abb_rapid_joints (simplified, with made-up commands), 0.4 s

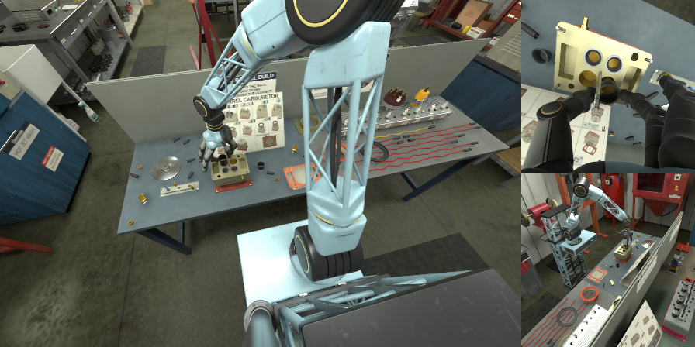R joints 1 23 32 119 -14 42 -66, 551 250 977, -1 4 -100, -27 96 4, 36, tips 0 -30 176, 30 94 176, 0 29 178, -30 96 176. Torso joints 475. Base. Camera 9 188 1614, 54 -12 -83, -22 -98 0
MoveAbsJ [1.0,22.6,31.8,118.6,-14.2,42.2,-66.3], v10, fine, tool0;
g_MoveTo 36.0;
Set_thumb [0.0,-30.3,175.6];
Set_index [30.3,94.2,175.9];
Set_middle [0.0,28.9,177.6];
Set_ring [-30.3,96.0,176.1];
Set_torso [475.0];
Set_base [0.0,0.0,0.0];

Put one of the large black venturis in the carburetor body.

MoveAbsJ [0.8,22.8,31.7,118.8,-14.4,41.6,-66.0], v10, fine, tool0;
g_MoveTo 21.6;
Set_thumb [0.0,-21.3,173.3];
Set_middle [0.0,14.4,173.3];
Set_ring [-30.3,96.3,176.0];
